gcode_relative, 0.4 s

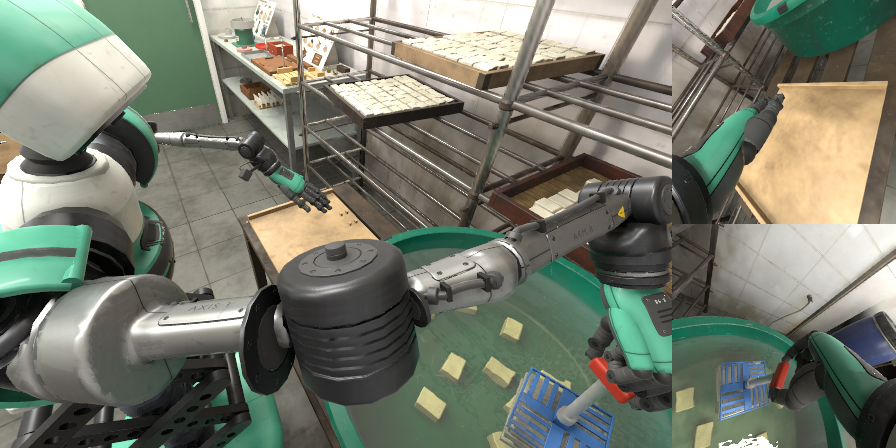R 632 -476 996, -1 -2 -100, -20 -98 2, 30, tips 15 15 125, 14 75 125, 6 45 63, -11 43 56, -22 42 51. L 440 239 806, 0 1 -100, -81 58 1, 30, tips 55 -104 75, 27 -143 97, 4 -153 102, -18 -144 97, -40 -121 88. Base. Camera 243 -480 1390, 32 68 -66, 91 -42 0

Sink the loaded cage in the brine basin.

T1 G91 G1 X-0.2 Y-0.4 Z-43.5 A0.0 B0.0 C0.0 S14.8
T2 G91 G1 X0.0 Y0.0 Z0.0 A0.0 B0.0 C0.0 S30.1
T2 M100 (little) 0.3 -1.5 -1.3
